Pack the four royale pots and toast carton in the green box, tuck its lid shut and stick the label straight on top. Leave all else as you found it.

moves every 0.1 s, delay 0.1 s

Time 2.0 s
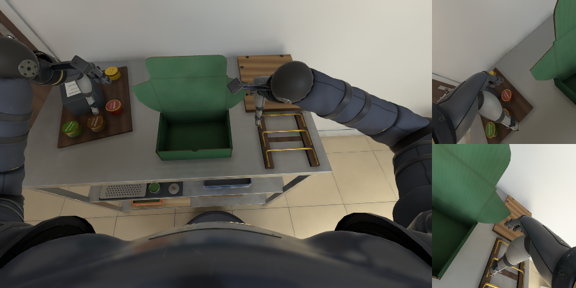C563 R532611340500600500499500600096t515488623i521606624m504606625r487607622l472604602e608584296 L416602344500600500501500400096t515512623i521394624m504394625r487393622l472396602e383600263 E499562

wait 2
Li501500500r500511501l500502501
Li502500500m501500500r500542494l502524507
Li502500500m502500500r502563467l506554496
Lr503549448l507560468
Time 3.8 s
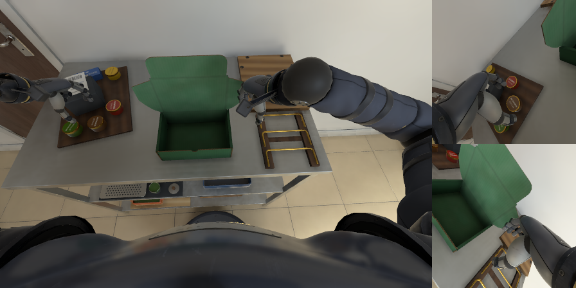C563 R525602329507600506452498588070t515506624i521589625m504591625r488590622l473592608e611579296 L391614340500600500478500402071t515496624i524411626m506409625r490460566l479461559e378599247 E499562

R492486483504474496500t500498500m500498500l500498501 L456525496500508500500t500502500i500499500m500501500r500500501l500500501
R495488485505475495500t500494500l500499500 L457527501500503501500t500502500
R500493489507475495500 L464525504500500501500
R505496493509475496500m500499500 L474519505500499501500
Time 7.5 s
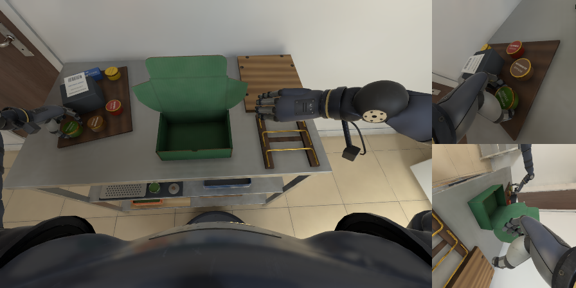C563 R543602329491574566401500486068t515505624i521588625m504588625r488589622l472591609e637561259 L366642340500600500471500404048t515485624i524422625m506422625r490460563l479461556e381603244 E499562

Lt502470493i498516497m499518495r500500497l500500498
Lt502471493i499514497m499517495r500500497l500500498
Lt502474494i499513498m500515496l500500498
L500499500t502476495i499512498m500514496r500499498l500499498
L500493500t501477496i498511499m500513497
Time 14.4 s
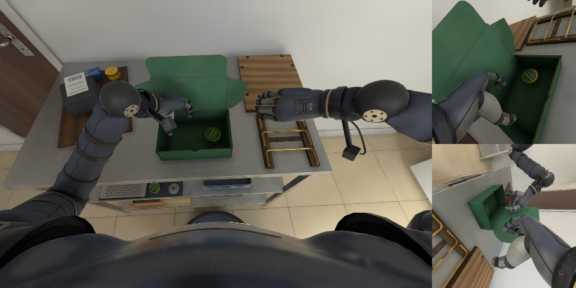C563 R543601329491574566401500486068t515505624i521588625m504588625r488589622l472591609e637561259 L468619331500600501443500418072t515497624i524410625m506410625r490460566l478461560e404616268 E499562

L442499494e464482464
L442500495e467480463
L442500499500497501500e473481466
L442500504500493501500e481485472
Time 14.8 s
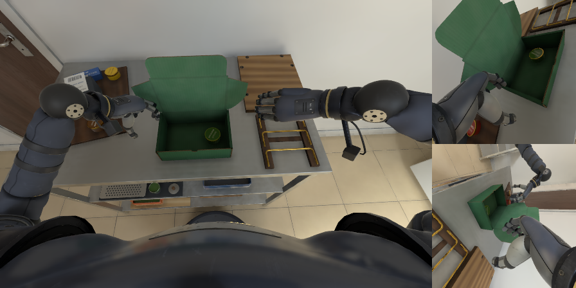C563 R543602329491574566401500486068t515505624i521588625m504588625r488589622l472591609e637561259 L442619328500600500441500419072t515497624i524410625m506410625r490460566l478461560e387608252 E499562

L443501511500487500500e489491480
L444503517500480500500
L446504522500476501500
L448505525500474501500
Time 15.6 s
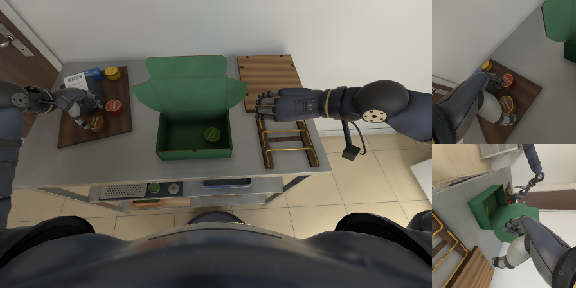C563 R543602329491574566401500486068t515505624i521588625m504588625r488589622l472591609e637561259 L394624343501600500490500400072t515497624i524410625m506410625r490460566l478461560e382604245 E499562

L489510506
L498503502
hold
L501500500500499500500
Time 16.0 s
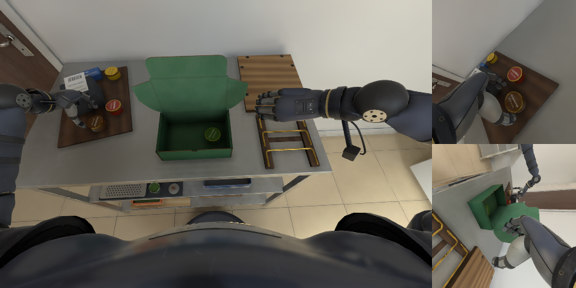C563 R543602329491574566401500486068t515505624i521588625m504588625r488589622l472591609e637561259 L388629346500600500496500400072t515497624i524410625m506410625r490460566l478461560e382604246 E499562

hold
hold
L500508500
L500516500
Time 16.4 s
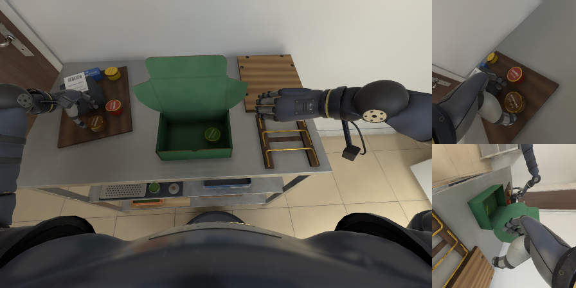C563 R543602329491574566401500486068t515505624i521588625m504588625r488589622l472591609e637561259 L388629346500600500497500400072t515497624i524410625m506410625r490460566l478461560e382604246 E499562

L500523500
L500525500t500496500i500503500m500504500
L500520499t500493500i499504500m500503500
L500512499t500497500i500503500m500503500
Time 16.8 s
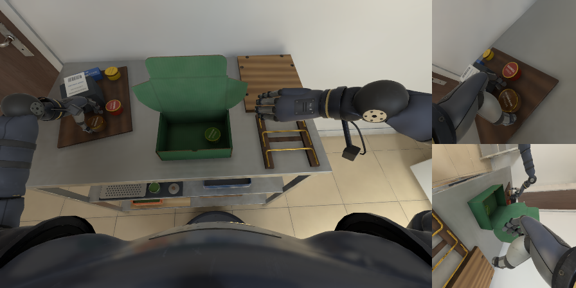C563 R543602329491574566401500486068t515505624i521588625m504588625r488589622l472591609e637561259 L388639346500600500496500400070t515496624i524411625m506410625r490460566l478461560e385607245 E499562

L500506500t500493500i500504500m500504500l501500499
Lt500501500i501500500m500501500l501500500
Li500499500
Lt500497500i500505500m500504500
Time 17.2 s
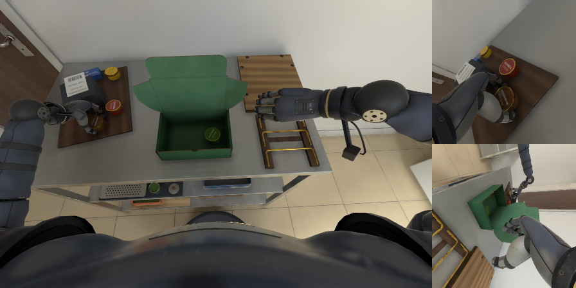C563 R543602329491574566401500486068t515505624i521588625m504588625r488589622l472591609e637561259 L387642346500600500497500400061t515490624i524415625m506414625r490460566l479461559e386608244 E499562

Lt500494500i500508500m500508500
Lt500492500i499504500m500504500r500500499l500500499
Lt501481497i499507499m500507498r500500497l500500498
Lt502471494i499513498m500512497l500500497
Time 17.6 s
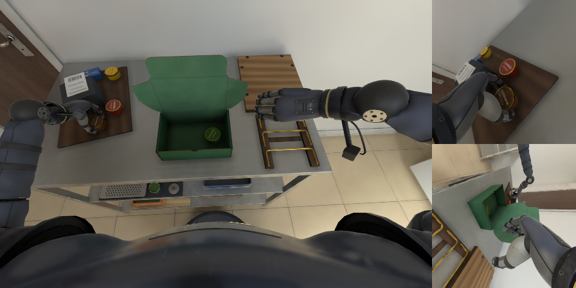C563 R543602329491574566401500486068t515505624i521588625m504588625r488589622l472591609e637561259 L388642346500600500497500400052t515486625i524420625m506420625r490460565l479461559e386608244 E499562

Lt502471493i499515498m500514496r500500497
Lt502470492i498519497m500517496r500500497l501499498
Lr500500497l501499498
Lr500500497l500499498
Li498517497r500500497l500500498
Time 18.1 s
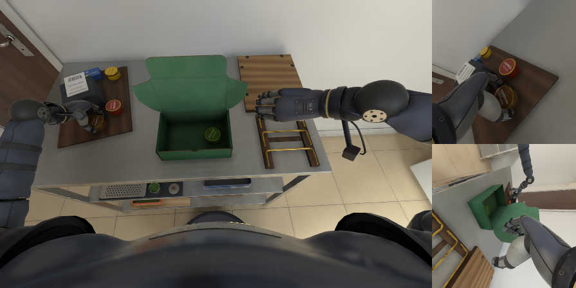C563 R543602329491574566401500486068t515505624i521588625m504588625r488589622l472591609e637561259 L388642346500600500497500400048t515484624i524421625m506421625r490460561l479460555e386608244 E499562

hold
L500498500t502473494i499515498m500514497r500499498l500499498
L500492500t501474494m500513497
L501483499t501475495i499514498l500499498
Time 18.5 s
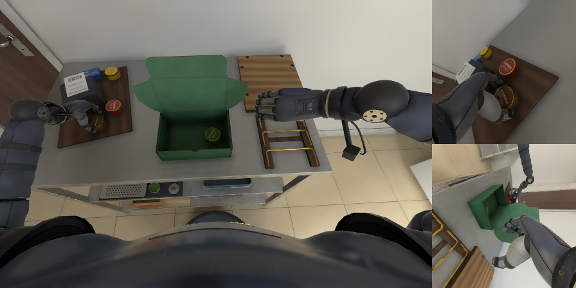C563 R543602329491574566401500486068t515505624i521588625m504588625r488589622l472591609e637561259 L388642346500600500497500400049t515484624i524421625m506421625r490460558l479459553e386608244 E499562

L504471498500501500500t501476495m500512497r499499499
L509461496500502500500i498513498e493492505
L524460488500506500500t502477495r500499499
L540466480500511500500r500498499
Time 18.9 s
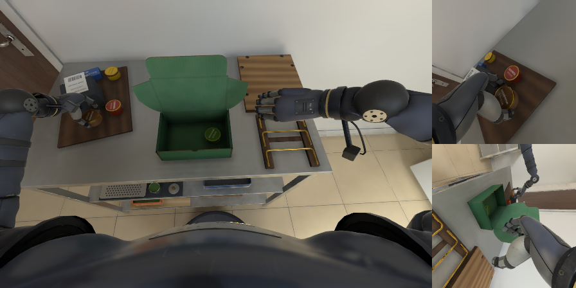C563 R543602329491574566401500486068t515505624i521588625m504588625r488589622l472591609e637561259 L390630345500600500495500400049t515485624i525421625m506421625r490458557l478458551e383605245 E499562

L549478475500518500500
L554489474500525500500t502474495i498514498m500513497
L556495475499527500500
L558496478499524499500
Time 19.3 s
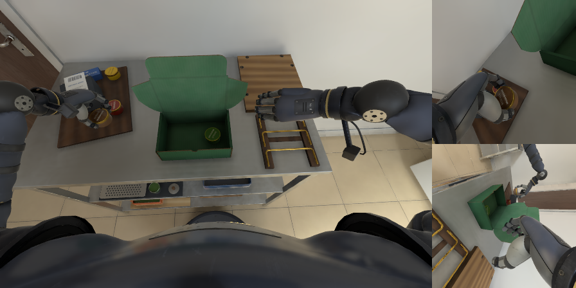C563 R543602329491574566401500486068t515505624i521588625m504588625r488589622l472591609e637561259 L410620335499600501469500405049t515485624i524421625m506421625r490457556l478458551e381603243 E499562

L560498484499517499500e508508514
L562499491500510499500e516514525
L563498499500503499500e524519534
L563499505500497499500e533521540
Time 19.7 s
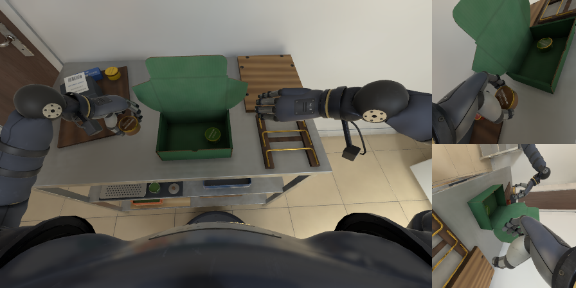C563 R543602329491574566401500486068t515505624i521588625m504588625r488589622l472591609e637561259 L436619328499600500445500416049t515485624i524421625m506421625r490457556l478458551e385606249 E499562

L562499507500494500500e541521541
L561499507500494500500e546519540
L559502507500495499500e546516534
L553505506500496499500e543513525
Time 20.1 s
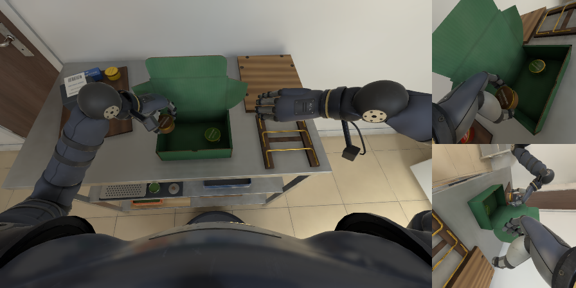C563 R543602329491574566401500486068t515505624i521588625m504588625r488589622l472591609e637561259 L464619330499600500451500413049t515485624i524421625m506421625r490457556l478458551e402615267 E499562

L538507504
L523509503501499500500
L510506501
hold
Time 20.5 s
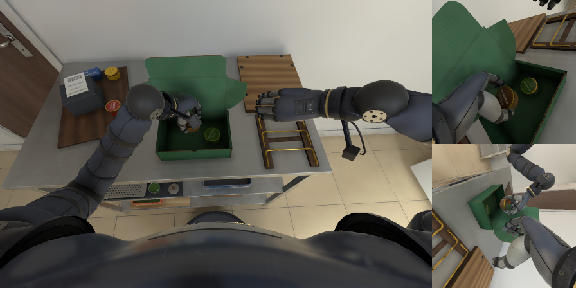C563 R543602329491574566401500486068t515505624i521588625m504588625r488589622l472591609e636561259 L481622333500600500454500411049t515485624i524421625m506421625r490457556l478458551e416619274 E499562

hold
hold
L501508500
L500518500
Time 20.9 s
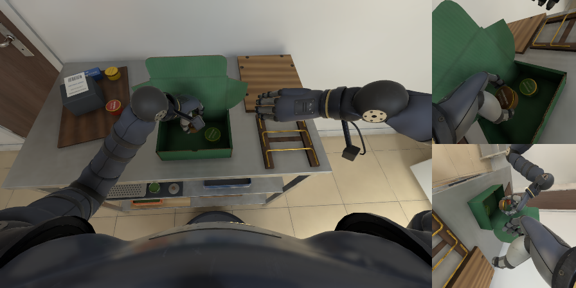C563 R543602329491574566401500486068t515505624i521588625m504588625r488589622l472591609e637561259 L482622333500600500455500411049t515485624i524421625m506421625r490457556l478458551e417620274 E499562

L499528500t501473494i499514498
L499535500
L500535499
L500530500
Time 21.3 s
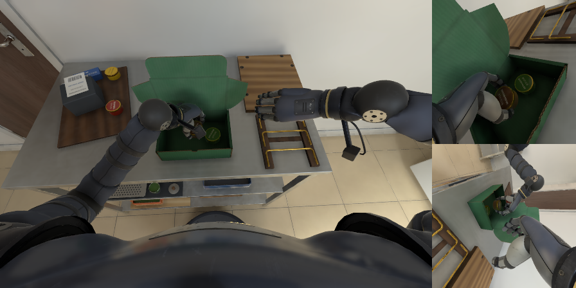C563 R543602329491574566401500486068t515505624i521588625m504588625r488589622l472591609e637561259 L482634333500600500454500411049t515485624i524421625m506421625r490457556l478458551e415622267 E499562

L500520500
L500510499t501480497i499510499m500510498
L500503500t500493500i500504500m500503500
Lt500501500i500499500m500499500
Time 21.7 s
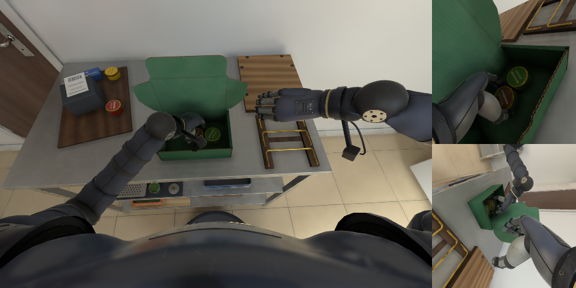C563 R543602329491574566401500486068t515505624i521588625m504588625r488589622l472591609e637561259 L482644333500600500454500411049t515485624i524421625m506421625r490457556l478458551e414623262 E499562

Lt500502500i500498500m500498500
Lt500503500i500497500m500497500
Lt500503500i500496500m500496500
Lt500508500i499493500m500493500r500502503l500502504
Lt500506500i499495500m500495500r500501503l500501503
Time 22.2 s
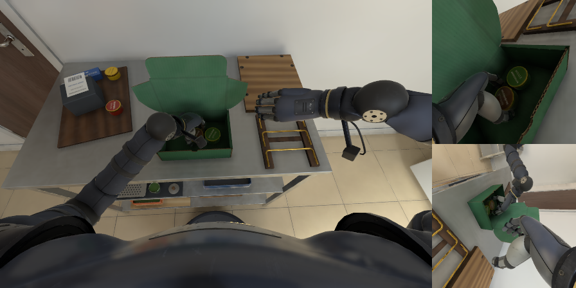C563 R543602329491574566401500486068t515505624i521588625m504588625r488589622l472591609e637561259 L482644333500600500454500411057t515489625i525417626m506417625r490457556l478458551e414623262 E499562

Lr500502506l501502506
Lr500501504l501501504
Lr500500502l500500503
Lr500500502l500500502
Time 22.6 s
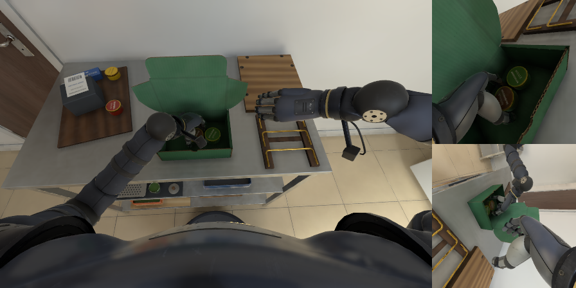C563 R543602329491574566401500486068t515505624i521588625m504588625r488589622l472591609e637561259 L482644333500600500454500411067t515495625i524413626m506412625r490459562l479461557e414623262 E499562

Lr500500502
Lr500500502
Lt500499500r500500502l501500501
L500498500
L500490500r500501501
L500480500r500501501
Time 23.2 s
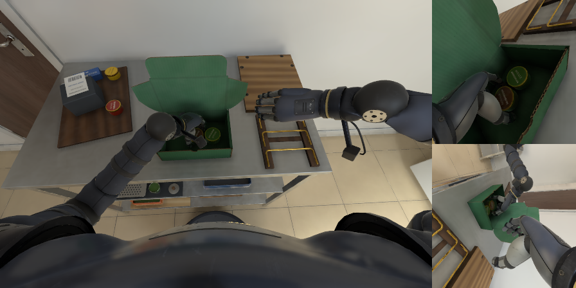C563 R543602329491574566401500486068t515505624i521588625m504588625r488589622l472591609e637561259 L482643333500600500454500411067t515494625i524413626m506412625r490459565l479461559e414623263 E499562

L500467500
L499458499t500503500i500497500m500497500
L490458499499501500500
L478463498499502500500
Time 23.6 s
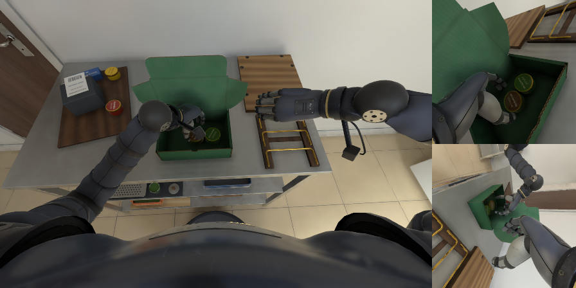C563 R543602329491574566401500486068t515505624i521588625m504588625r488589622l472591609e637561259 L482630333500600501454501411068t515495625i524412626m506412625r490460566l479461559e415621269 E499562

L461477496500504500500
L447492493500505500500
L441498492500505500500
L441499493500506500500
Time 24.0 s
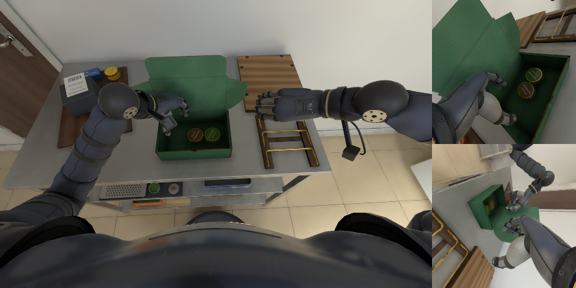C563 R543602329491574566401500486068t515505624i521588625m504588625r488589622l472591609e636561259 L466619331500600500450500413072t515497625i524410626m506410625r490460566l479461559e402616267 E499562

L442499494499506500500e460478463
L443499496499505500500e467478465
L444500505500506501500e474478474
L446501515500507501500e482481489
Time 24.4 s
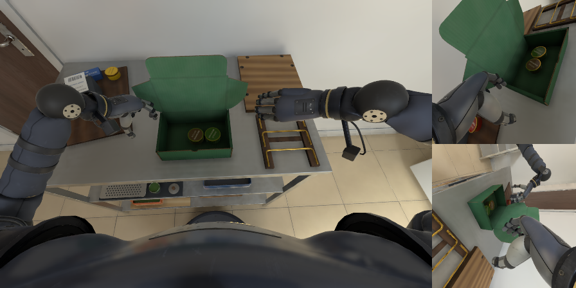C563 R543602329491574566401500486068t515505624i521588625m504588625r488589622l472591609e637561259 L440619328501600500442500418072t514497625i524410626m506410625r490460566l479461559e385606251 E499562

L451502528500507500500
L458503539500507500500
L463503545500507501500
L466505547500506501500
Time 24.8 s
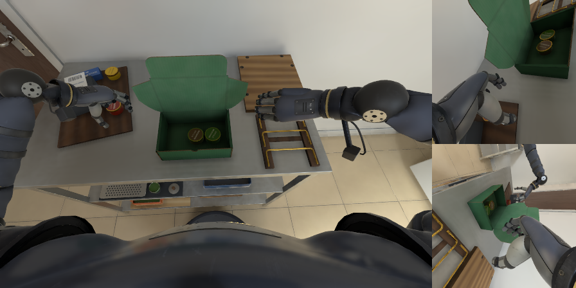C563 R543602329491574566401500486068t515505624i521588625m504588625r488589622l472591609e637561259 L418619340500600500434500425072t514497625i524410626m506410625r490460566l479461559e380599253 E499562

L468512545500505500500
L470519541500504500500
L476521532501503501500
L484518522501502501500
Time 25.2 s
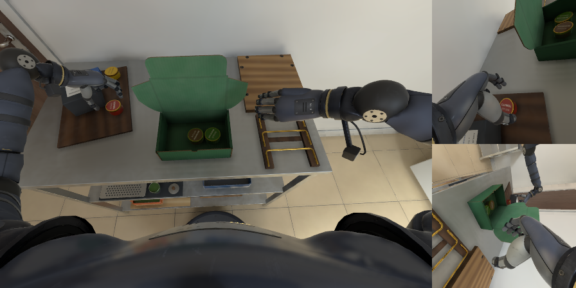C563 R543602329491574566401500486068t515505624i521588625m504588625r488589622l472591609e637561259 L404624360501600499428500431072t515497625i524410626m506410625r490460566l479461559e383597270 E499562

L493510510
L499503502
hold
hold
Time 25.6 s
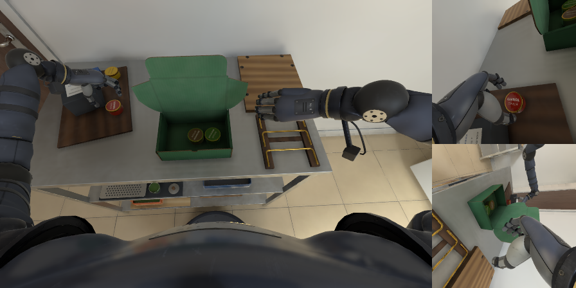C563 R543602329491574566401500486068t515505624i521588625m504588625r488589622l472591609e637561259 L399629366500600500426500432072t515497625i524410626m506410625r490460566l479461559e386596275 E499562

L500508500
L500516500
L500523500
L500526499t500497500i500503500m500504500
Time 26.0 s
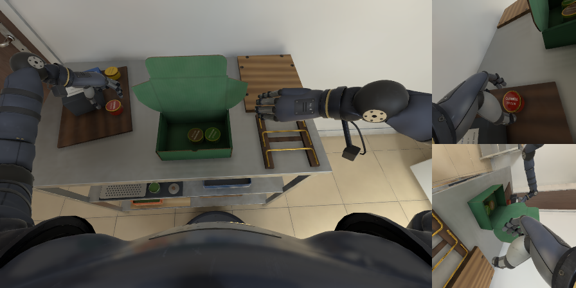C563 R543602329491574566401500486068t515505624i521588625m504588625r488589622l472591609e637561259 L399633366500600500426500432072t515497625i524410626m506410625r490460566l479461559e387597275 E499562

L500520499i500504500
L500512500t500496500
L500506500t501494500i500503500m500503500r500500499
Lt500499500i500501500m500501500r500499500
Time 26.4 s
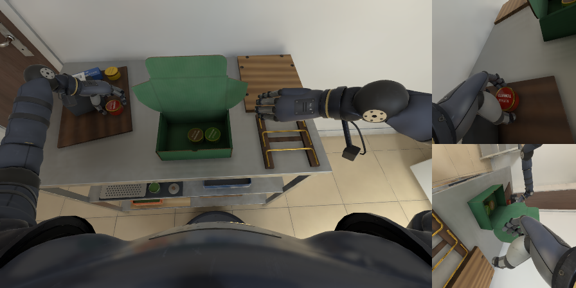C563 R543602329491574566401500486068t515505624i521588625m504588625r488589622l472591609e637561259 L399641366500600500426500432066t515494625i524413626m506413625r490460566l479461559e388600274 E499562

Lt500495500i500503500m500503500r500500499
Lt500498500i500504500m500504500r500500501
Lt500490500i500511500m500511500
Lt500494500i500503500m500504500r500500499
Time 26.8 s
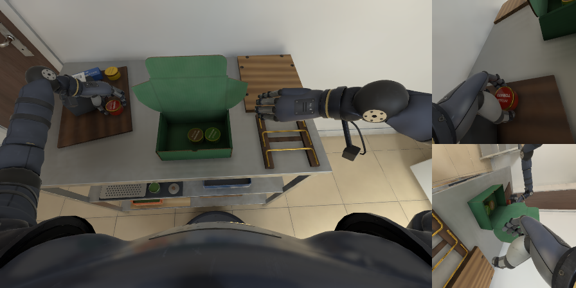C563 R543602329491574566401500486068t515505624i521588625m504588625r488589622l472591609e637561259 L399642366500600500426500432056t515489625i524418626m506418625r490460566l479461559e389600274 E499562

Lt500502500r499500500
Lt501489498i499505499m500505498r500500499l500500499
Lt502477496i499512498m500512497r500500497l500500497
Lt502468493i499516498m500515496
Lt502470493i499516497m500515496r500500497l501500497
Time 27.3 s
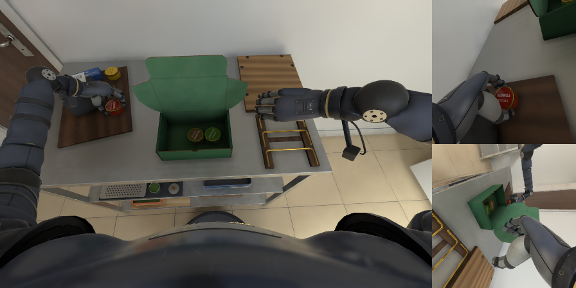C563 R543602329491574566401500486068t515505624i521588625m504588625r488589622l472591609e637561259 L399642365500600500426500432050t515486624i524421625m506421625r490460565l479461558e389600274 E499562

Lt502468492i498518497m500517496r500500497
Ll501499498
Lt502469492i498517497r500500497l500500498
L500498500t502471493i498515497m499515496l500500498
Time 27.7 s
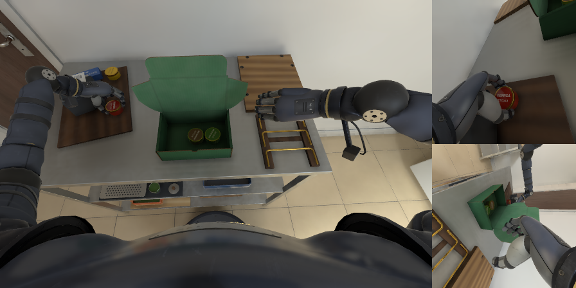C563 R543602329491574566401500486068t515505624i521588625m504588625r488589622l472591609e637561259 L399642366500600500426500432048t515485624i524422625m506422625r490460561l479461555e389600274 E499562

L500492500t502473494m499514496r500499497l500500498
L501483499t501475495i498513498m500513497l500499498
L502470497t501476495m500512497
L505461492500499500500t501477495i499512498r500499499l500499499
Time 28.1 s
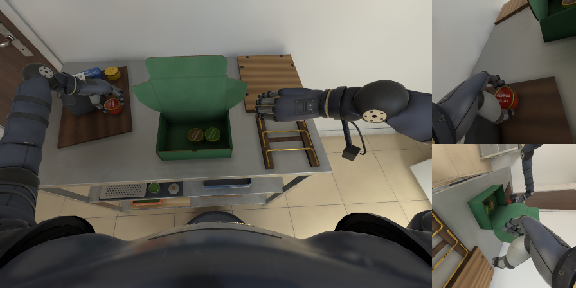C563 R543602329491574566401500486068t515505624i521588625m504588625r488589622l472591609e637561259 L399638365500600500427500432049t515485624i524422625m506422625r490459558l479460552e388599274 E499562

L516461479500498500500t501477496l500499499
L527467464500497500500r499499499
L532478454500496500500t501476495r499499499e487504462
L535489450499494499500e491507460
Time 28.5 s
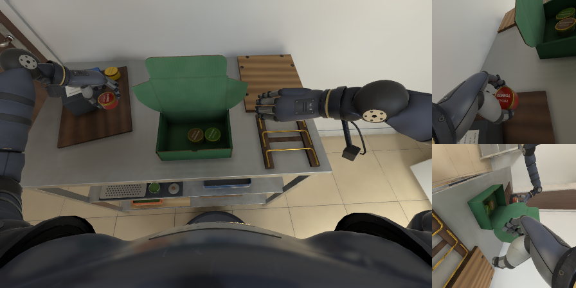C563 R543602329491574566401500486068t515505624i521588625m504588625r488589622l472591609e637561259 L406622356500600501429500430049t515486624i524422625m506422625r490458557l478459551e382597266 E499562

L538495451499492499500
L541496455499491500500t502473495i498514498m500513497r500499500
L548497464499488500500
L554498475499485499500e516519500
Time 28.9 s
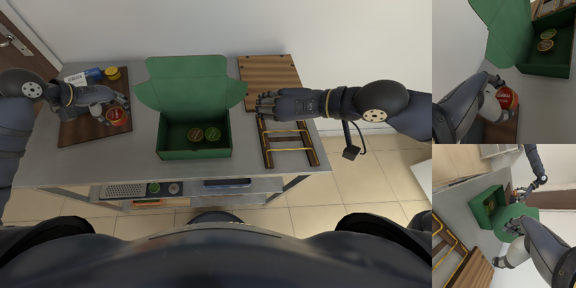C563 R543601329491574566401500486068t515505624i521588625m504588625r488589622l472591609e637561259 L423619335499600500437500422049t515486624i524422625m506422625r490458556l478459551e379599250 E499562

L559500490499483499500t501474495e528528521
L561500503500482500500e539530538
L558502508500484500500
L552504508500487499500
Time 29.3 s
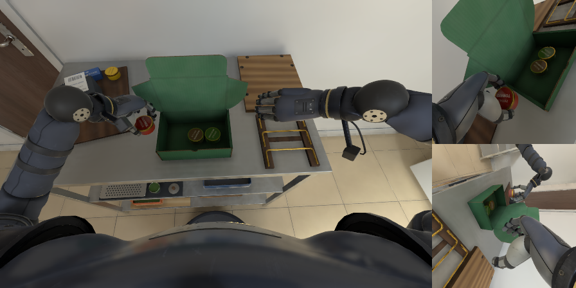C563 R543602329491574566401500486068t515505624i521588625m504588625r488589622l472591609e637561259 L448619330500600500459500409049t515486624i524422625m506422625r490457556l478459551e391610257 E499562

L539507505500492500500
L524508503
L511505501
hold
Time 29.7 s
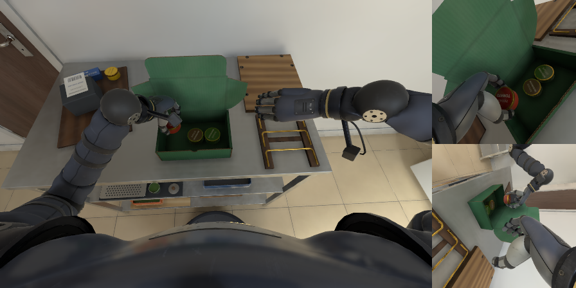C563 R543602329491574566401500486068t515505624i521588625m504588625r488589622l472591609e636561259 L466622332499600500471500404049t515486624i524422625m506422625r490457556l478459551e405617268 E499562

Lt501475495i499513498
hold
L500501500
L500508500
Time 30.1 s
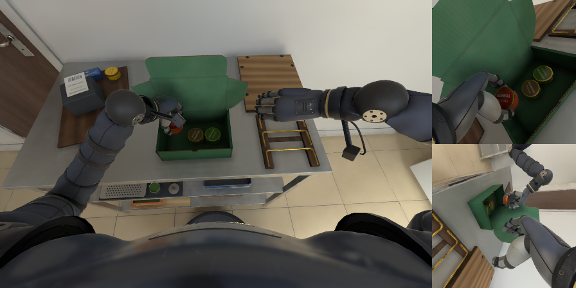C563 R543602329491574566401500486068t515505624i521588625m504588625r488589622l472591609e637561259 L467622332500600500471500404049t515486624i524422625m506422625r490457556l478459551e406618268 E499562

L499518500
L499528500
L500535499
L500534499
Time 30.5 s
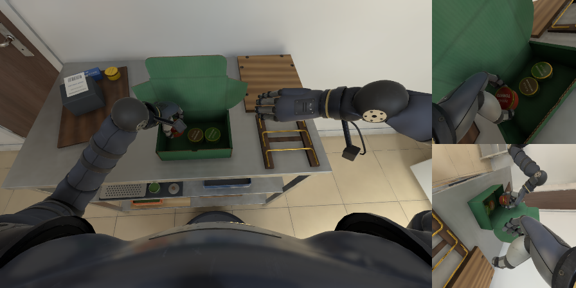C563 R543602329491574566401500486068t515505624i521588625m504588625r488589622l472591609e637561259 L466630332500600500471500404049t515486624i524422625m506422625r490457556l478459551e405619263 E499562

L500530500
L500520500
L500510499t501481497i499509499m500509498
L500503500t500494500i500503500m500503500
